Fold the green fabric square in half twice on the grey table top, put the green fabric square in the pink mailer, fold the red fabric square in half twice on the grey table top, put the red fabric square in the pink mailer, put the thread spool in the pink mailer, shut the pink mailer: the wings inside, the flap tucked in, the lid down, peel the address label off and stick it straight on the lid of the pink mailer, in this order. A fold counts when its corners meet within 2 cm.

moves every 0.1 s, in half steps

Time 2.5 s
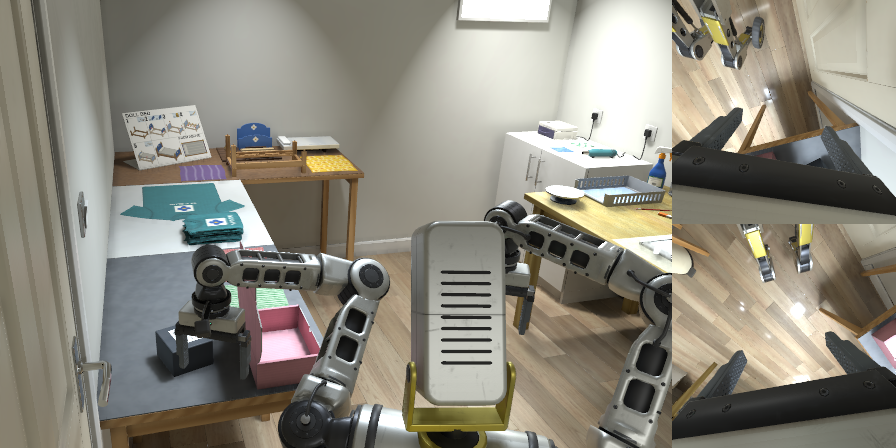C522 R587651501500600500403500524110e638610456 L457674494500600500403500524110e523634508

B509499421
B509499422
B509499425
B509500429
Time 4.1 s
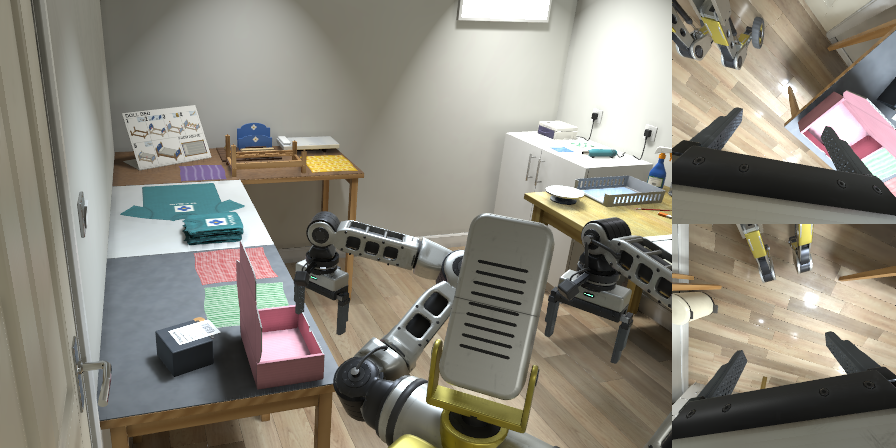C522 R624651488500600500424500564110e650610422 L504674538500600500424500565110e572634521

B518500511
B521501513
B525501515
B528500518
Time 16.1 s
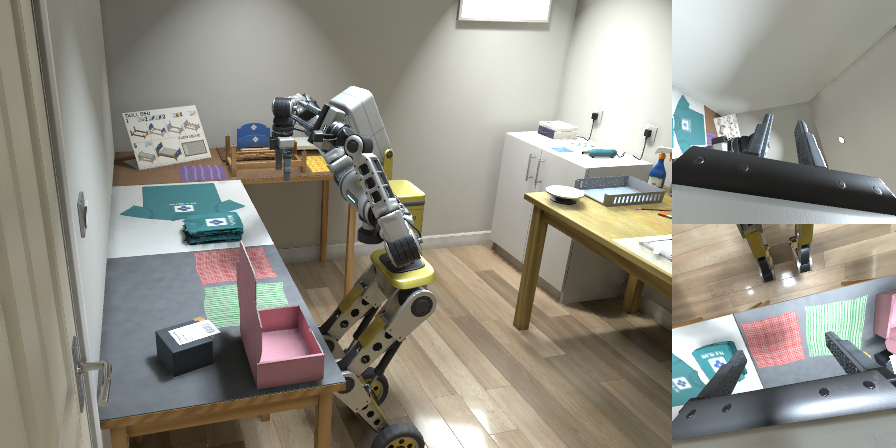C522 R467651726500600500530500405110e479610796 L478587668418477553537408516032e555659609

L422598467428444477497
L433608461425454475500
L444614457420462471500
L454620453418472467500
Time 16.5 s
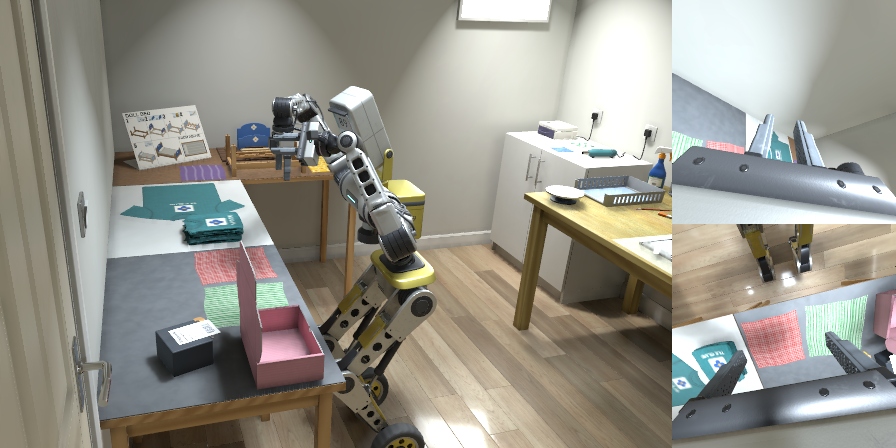C522 R467651726500600500530500405110e479610796 L464611659405517525507432573029e551656610

L464624451419484465500e488492503
L473630451418496460500e491498501
L483634452421506456500e489500502
L495638456425518452500
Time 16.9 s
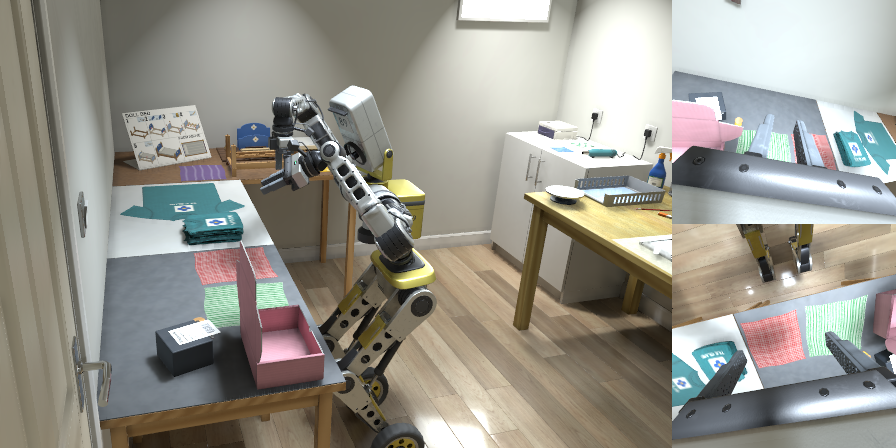C522 R467651726500600500530500405110e479610796 L459640648416554502494487599029e549655610

L504638460430528449500
L515638466438538446500
L523638472444546445500
L533638478453554444500
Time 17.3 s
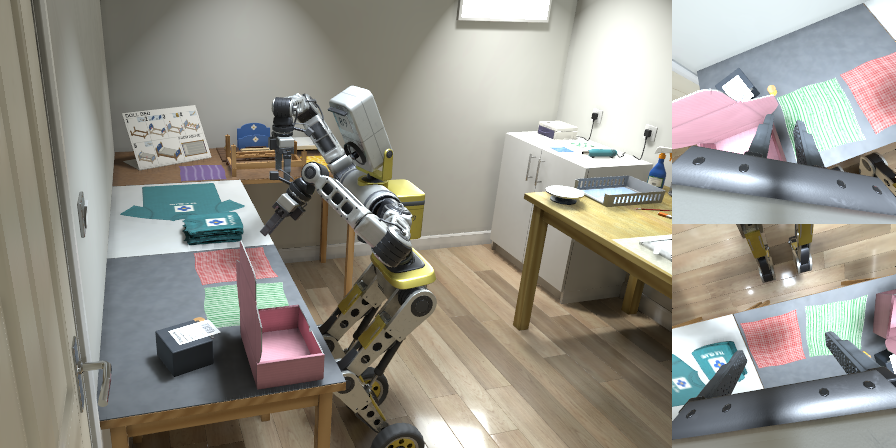C522 R467651726500600500530500405110e479610796 L462667642439579493522526594029e547659610

L543636482462562444500
L552630490473568446500e508522498
L557626499483572447500e514518496
L563618504491572450500e510520497
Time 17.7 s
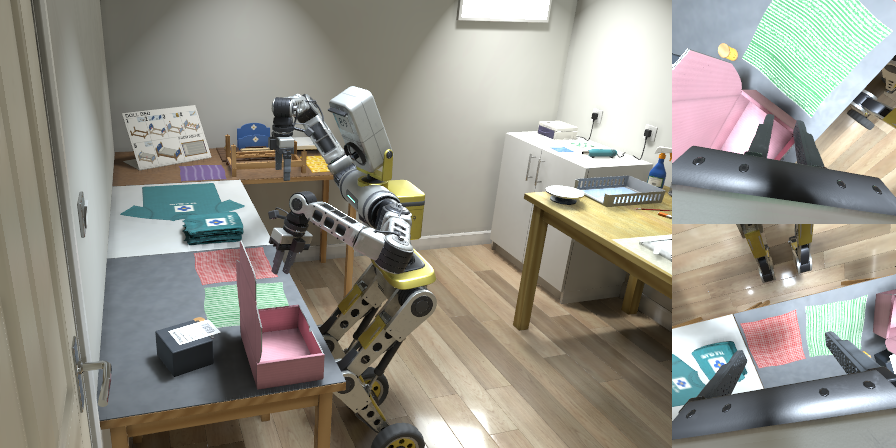C522 R467651726500600500530500405110e479610796 L474700640477597497579521557029e549664609

L564608506496570454500
L551582504500554465500
L532552502500536477500
L514524501500518488500
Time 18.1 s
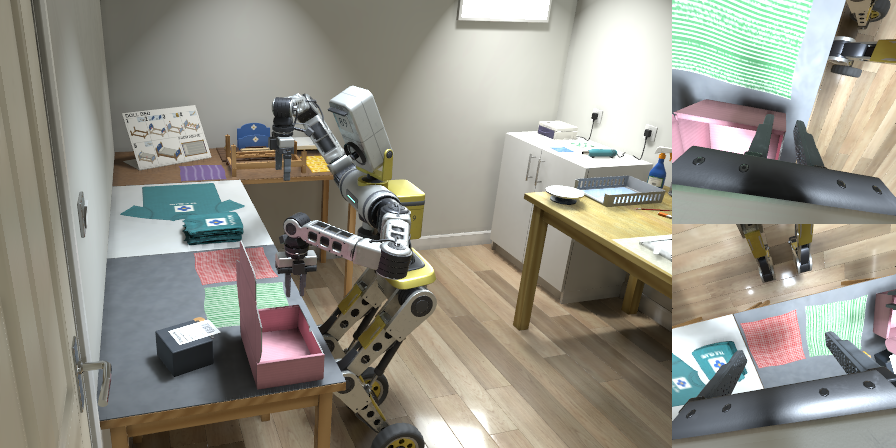C522 R467651726500600500530500405110e479610796 L484715640500600500597500525029e549668609

hold
L500500500
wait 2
R500502500500502500500
R496508498503506501500
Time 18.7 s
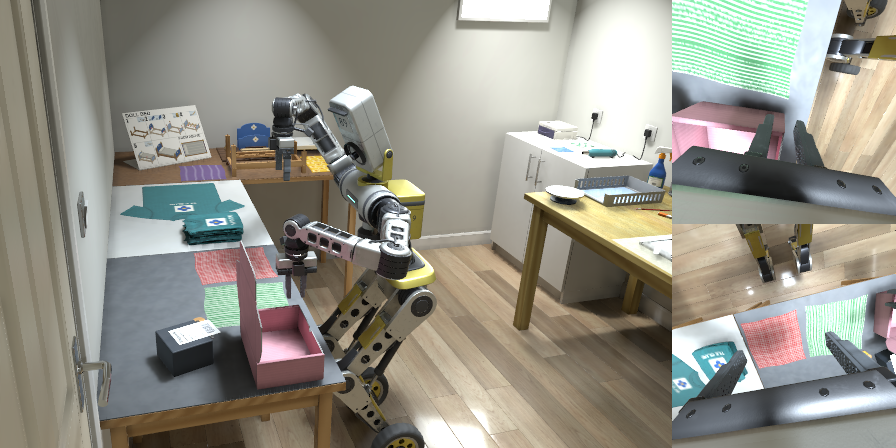C522 R467651726500600500529500404110e479610796 L484716640500600500597500524029e549669609

R492518495504510500500e483510491
R489528493505516501500e472518489
R486538492505524501500e469522483
R486546488508530502500e466528478
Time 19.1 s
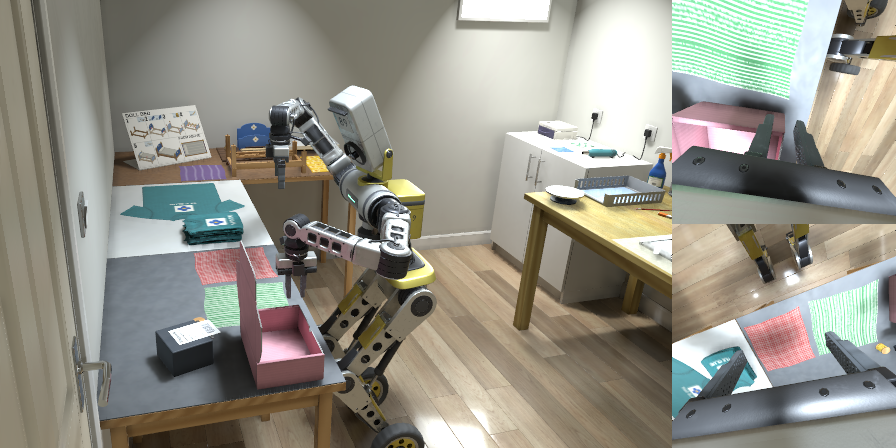C522 R464657725500600504518504402110e474613793 L484716640500600500597500524029e549668609

R484556484509534504500e461534474
R483562482508538505500e458542472
R484568481506540506500e455550471
R488572479507544508500e454556469
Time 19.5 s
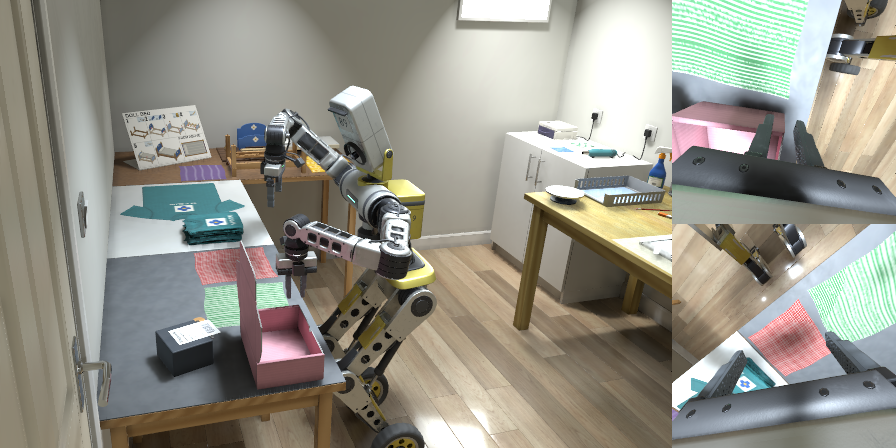C522 R460672721498599511485511402110e465622787 L484716640500600500597500524029e549669609

R493574476505546509500e456562468
R496576474501548509500e458568469
R500578472498550508500e462574471
R503576470495552508500e467576471
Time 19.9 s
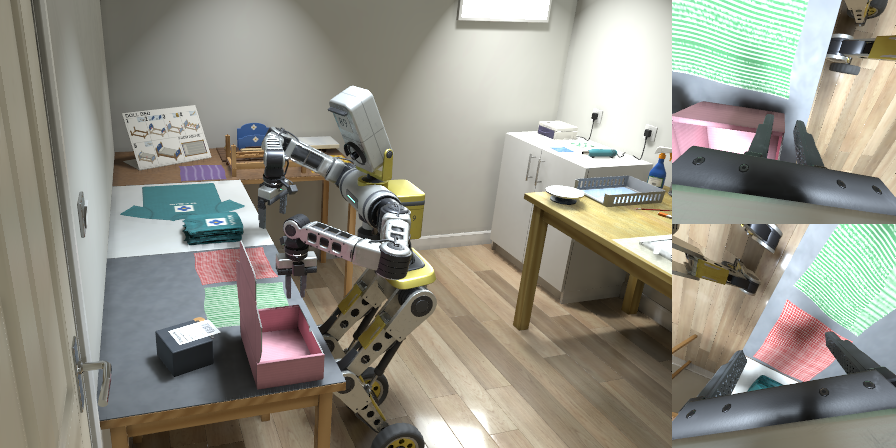C522 R460689715497599513450510414110e456637780 L484716640500600500597500524029e549669609

R508572470494552506500e470578473
R513568471493550504500e477576477
R516564472491550505500e482578478
R518558471490548503500e488574479
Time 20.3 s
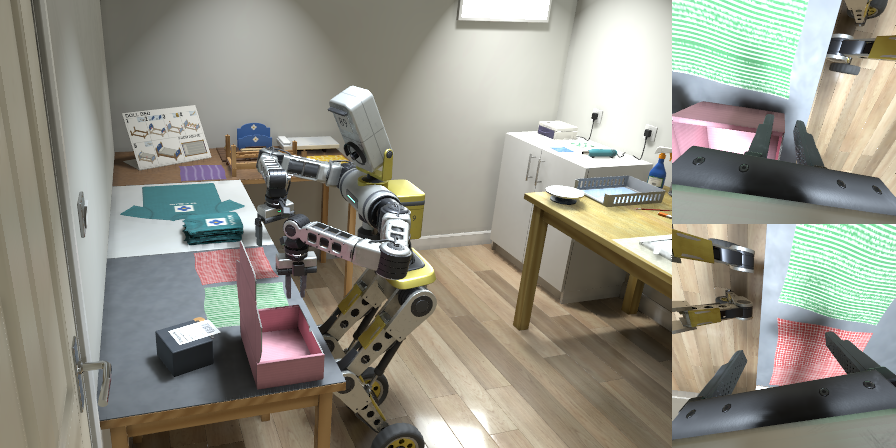C522 R463704708497600509421503439110e451654775 L484716640500600500597500524029e549669609

R520550474491544501500e492572482
R519542477491542501500e496562486
R517536481491536501500e498556489
R513530483492530498500e499544494
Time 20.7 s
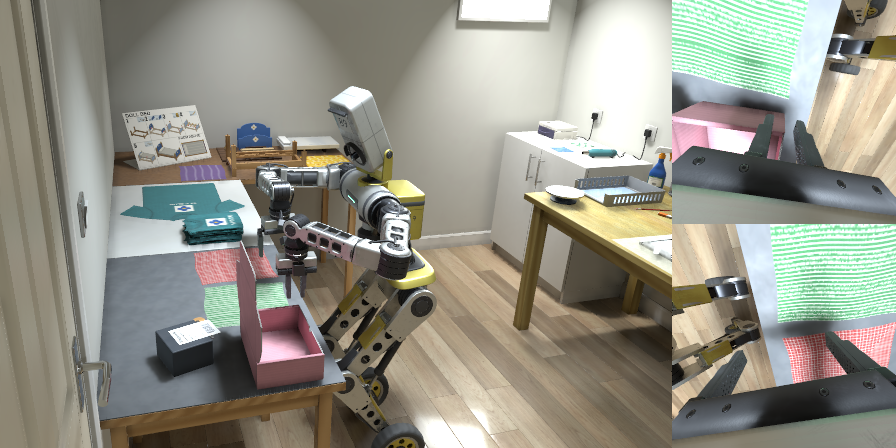C522 R467712704499600503406500465110e450668771 L484715640500600500597500524029e549669609

R511522487495524499500e501532495
R508516490497518499500e501524495
R506508494497510499500e502516496
Le500496500
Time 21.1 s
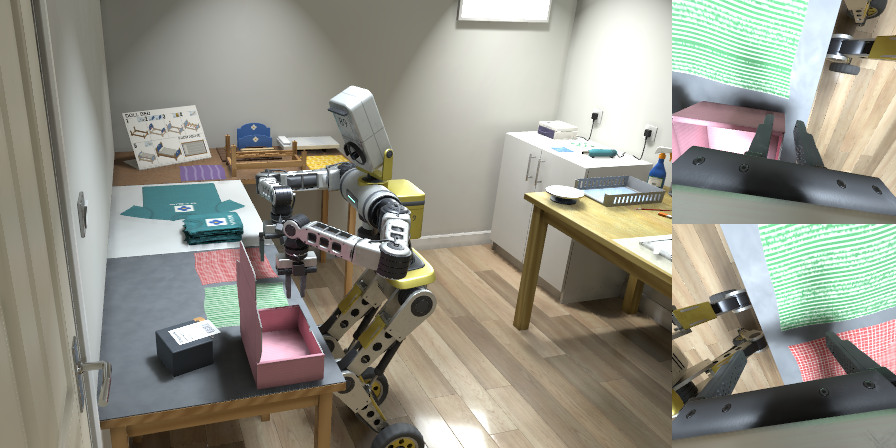C522 R468715702500600500403500476110e450674770 L484715640500600500597500524029e549668609

hold
hold
L500498500
hold
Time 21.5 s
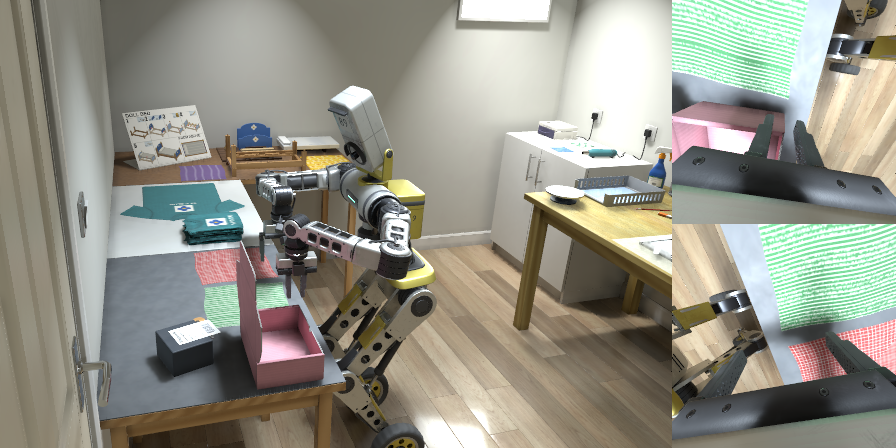C522 R468716702500600500403500476110e450675770 L484715640500600500597500524029e549669609

R501508497 L499510503
R501520497500500500489 L499522505
R500540496 L497538514
R499554494500500500465 L494554517
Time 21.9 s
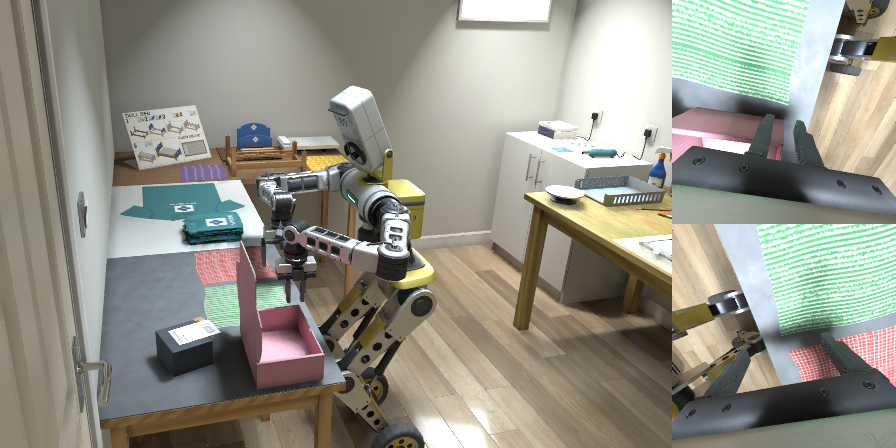C522 R468720701500600500403500476099e450677770 L484720642500600500597500524029e548670609

R500562493 L495562519
R500562493500500500460 L495562519
R499548494 L496548516
R500530496 L497530511
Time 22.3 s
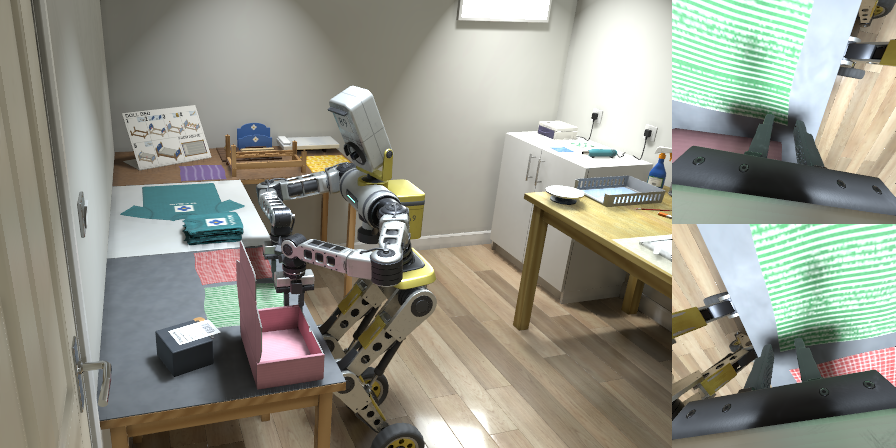C522 R468733699500600500403500476030e451683769 L483734646500600500597500524029e545674609

R502514499 L499514505
R500504500
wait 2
R500500500
R500504500 L500504500
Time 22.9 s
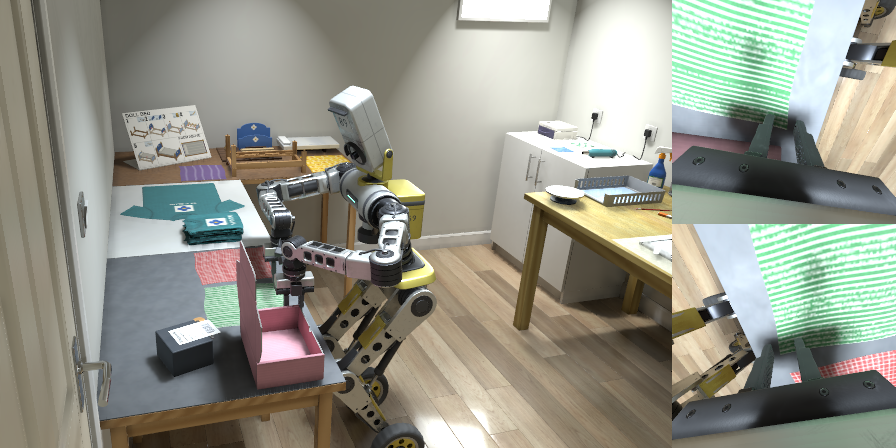C522 R468734699500600500403500476030e451684769 L482735647500600500597500524029e544674609

R500508500 L500508500
R500512500 L500512500
R500512500 L500512500
R500512500 L500512500
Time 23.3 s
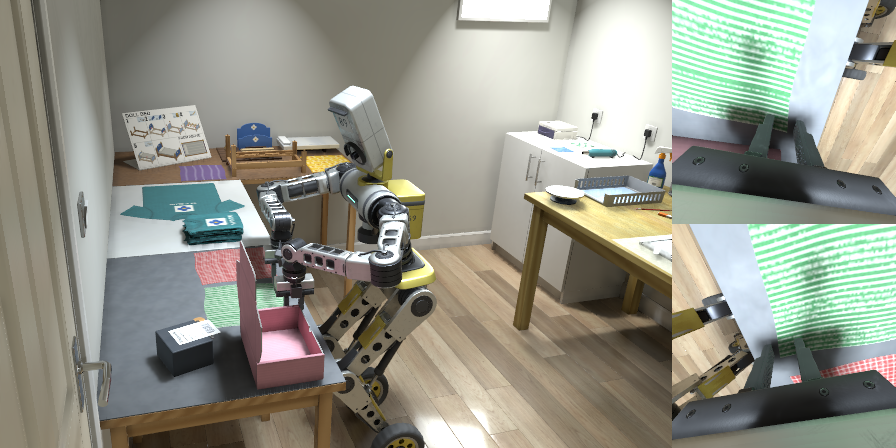C522 R468737699500600500403500476030e452685770 L483737647500600500597500524029e544675609

R500512500 L500512500
R500512500 L500512500
R500500500 L500500500
hold
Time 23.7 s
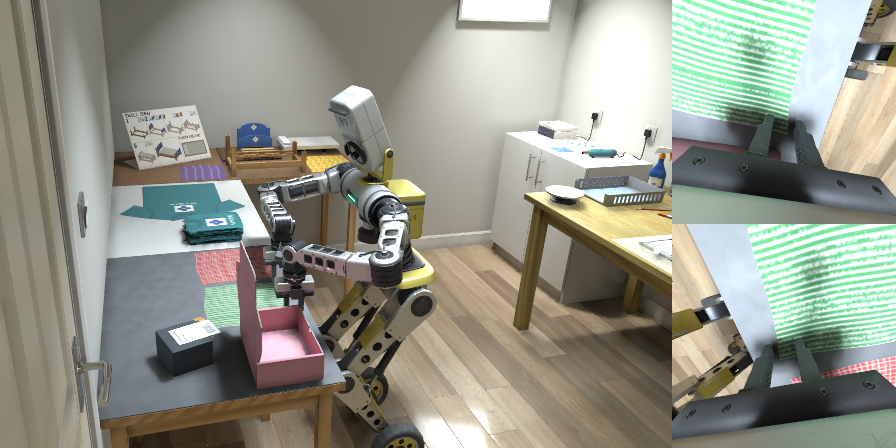C522 R468738699499600500403499476030e452685770 L482738647499600500597500524029e544675609

hold
hold
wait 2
R500502500 L502502499498500501500
R500504500498500501490 L500504500498500504491
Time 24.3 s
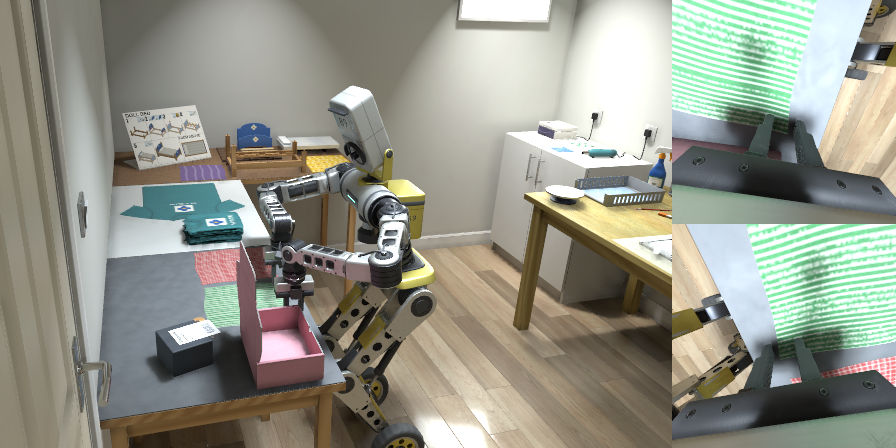C522 R468738699500600500403500476030e452685770 L482738646500600500597500524029e544676609

R496504500 L496504498
R490504499501500502482 L492504498500500500490
R487504498 L489504497
R489504497500500500495 L488504495500500500495
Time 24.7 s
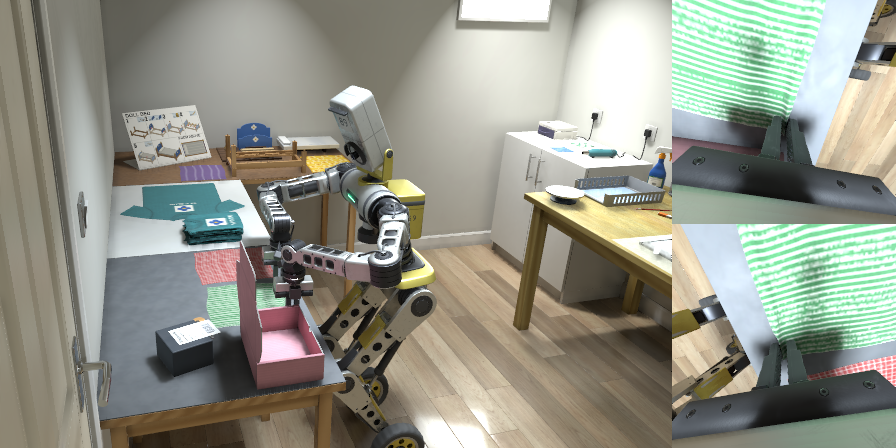C522 R467738699498600500403498476010e452685770 L481738646498600499597502524010e544676610

R486504497500500500495 L488504495500500500495
R486504497 L488506495
hold
hold
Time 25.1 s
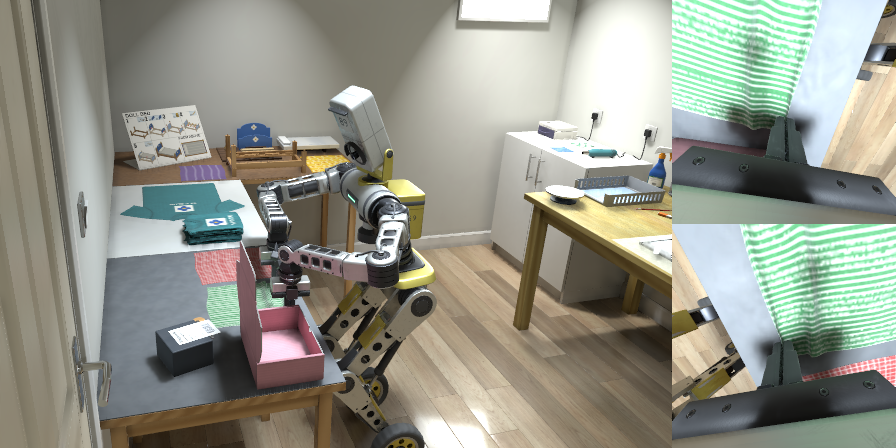C522 R465738699499600500403499476002e452685769 L479738646498600499597502524002e542676610

hold
R503496501 L503498501
R508486502499500498500 L508486502501500497500
R516466504501500497500 L515466502
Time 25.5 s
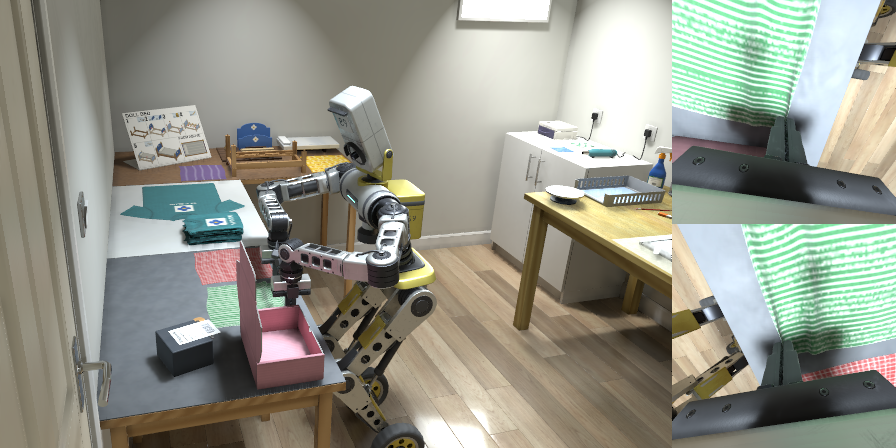C522 R466735699499600499403499476002e451684770 L480736646499600500597501524002e543675610

R522448506 L522448506501500497500
R522434506501500497500 L521434504
R516428504 L516426504
R514424503e497444495 L514422503
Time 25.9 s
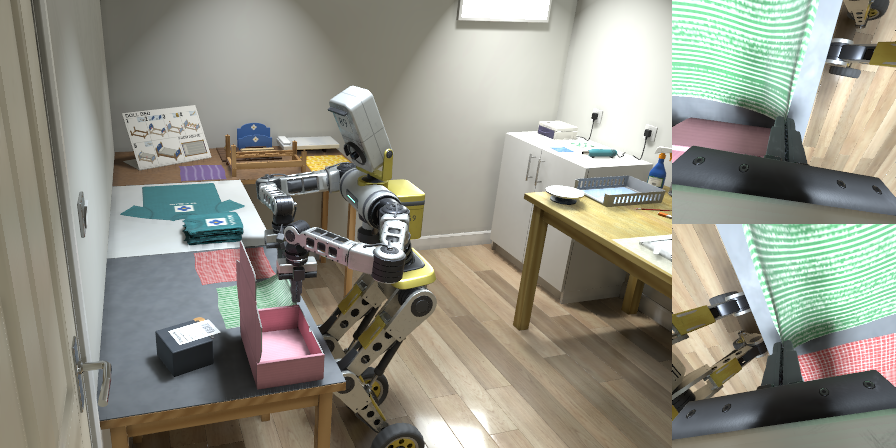C522 R470723700501600500403501476002e451678769 L484723647500600500597500524002e546672609

R514420503e498430497 L514422503e503482501
R511422503e500424500 L511424503e499476503
R509430504e504432500 L509430504
R507446503e504458500 L507446503
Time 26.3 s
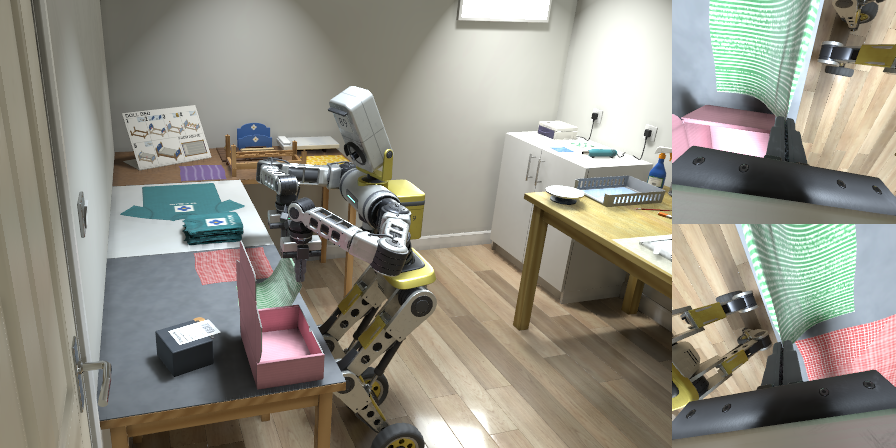C522 R472704701500600500403500476002e451663769 L487705648500600500597500524002e546666609

R505466501 L505468501
R502484499 L502484499
hold
hold
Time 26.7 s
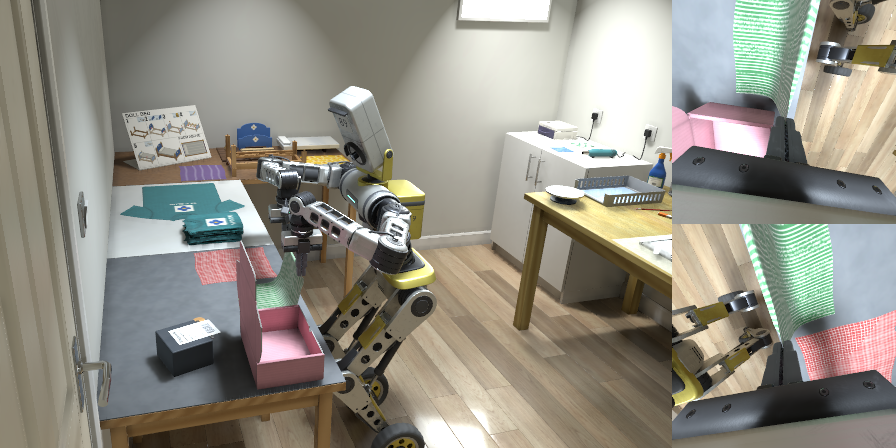C522 R473701701501600500403501476002e451660768 L487701648500600500597500524002e545665609

hold
R496510500499498503500 L497510499498498501500
R490522499499496505500 L492522498498496504500
R479538496499494505500 L484538496500494507500
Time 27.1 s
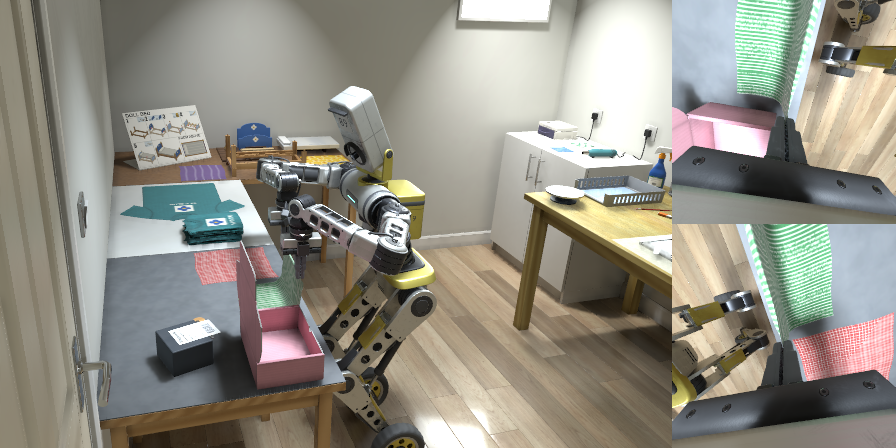C522 R471705700498600499404498474002e451661769 L486705648498600499597502526002e545666609

R468550493498494508500 L474550492499492510500
R457554491497496511500 L462554487497494511500
R453552488497496511500 L454552485496496509500
R450550486496498509500 L451550485496498509500
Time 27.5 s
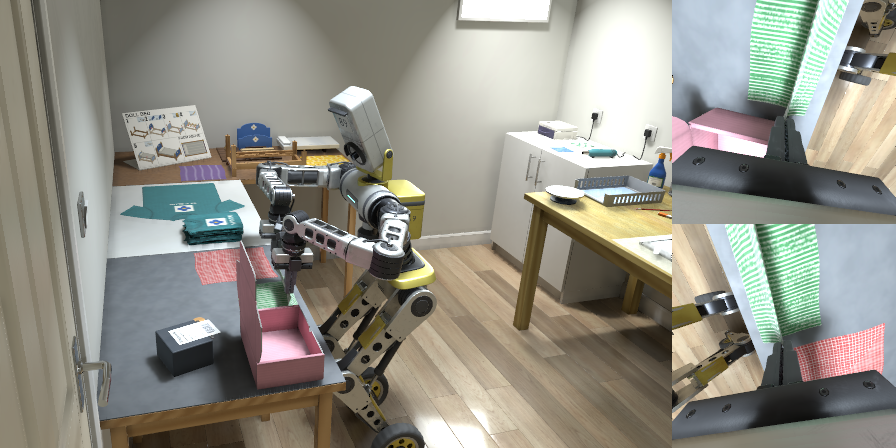C522 R462716698491600497405491470002e450666769 L477716645491600497595509530002e544669609

R450550486496500509500 L453548484495500512500
R456548489497500511500 L457548486497500511500
R463546489497500511500 L462548487496500509500
R469546491496500509500 L468546489496500509500
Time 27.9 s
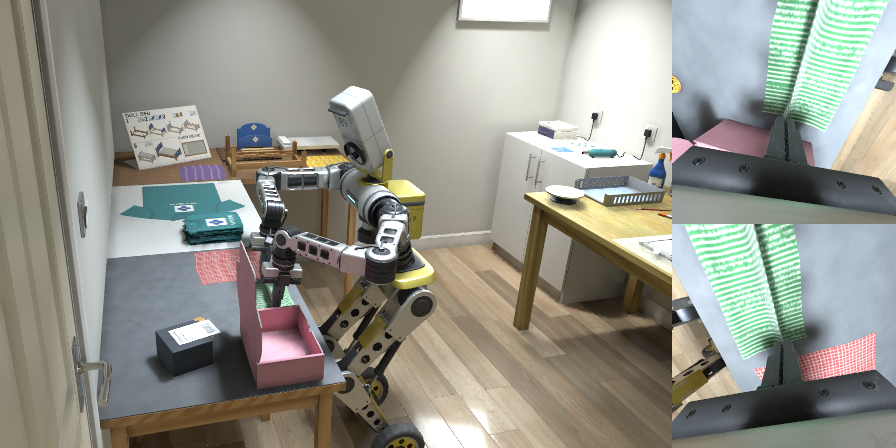C522 R453727695484599495406483471002e450671769 L469727642484599495594517529002e541673610

R472544491497500507500 L472544489498500508500
R477538493499502505500 L478538490499500505500
R484534496 L484532493498500504500
R490522499499500503500 L491522496
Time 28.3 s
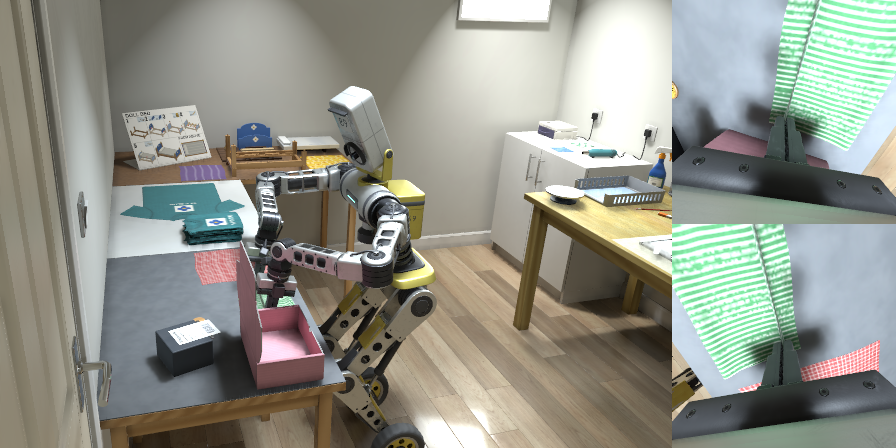C522 R449735694481598494406480472002e450675769 L464735641481598494593520529002e539676611

R495512499 L495512499
hold
R500502500500500500511 L499500498500500500511
R500498500
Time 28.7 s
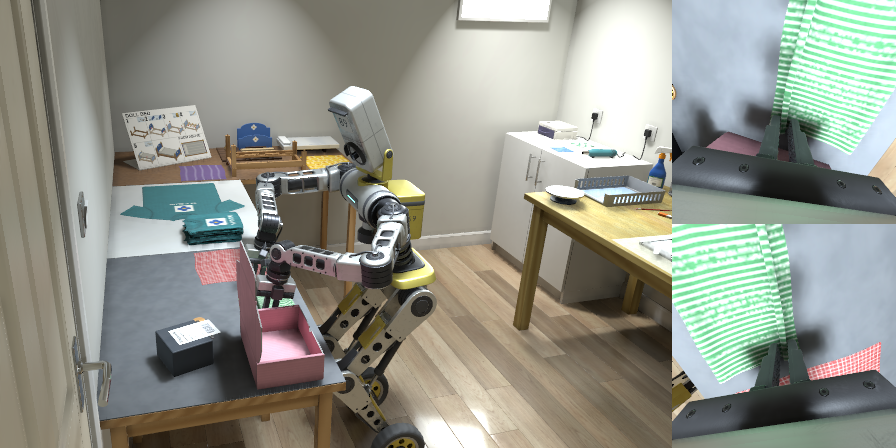C522 R448736694480598494406479471013e451675769 L464736640481598493593520529013e538677611

L500498500
R499498498
R497500499 L497500499
R489500497501500497500 L488500495501500497500
